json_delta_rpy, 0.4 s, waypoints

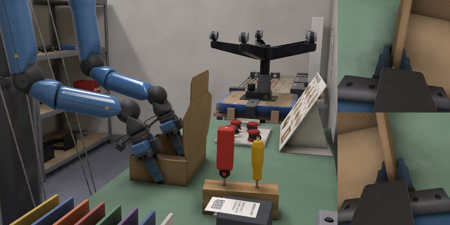R 503 -134 24, 44 1 -90, 0 -100 -1, 18. L 505 135 24, 43 0 -90, -1 -100 0, 18. Base. Camera 874 -1248 486, -28 93 -22, 96 29 0

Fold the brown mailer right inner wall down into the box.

{"right": {"position": {"x": 3.0, "y": -0.8, "z": 42.5}, "rotation": {"roll": 0.0, "pitch": -0.9, "yaw": -0.6}, "grip": 0.37}, "left": {"position": {"x": 2.0, "y": 3.6, "z": 44.3}, "rotation": {"roll": 0.5, "pitch": -0.6, "yaw": 0.9}, "grip": 0.62}, "base": {"forward": 0.4, "left": 0.2, "turn_left": 0.0}}
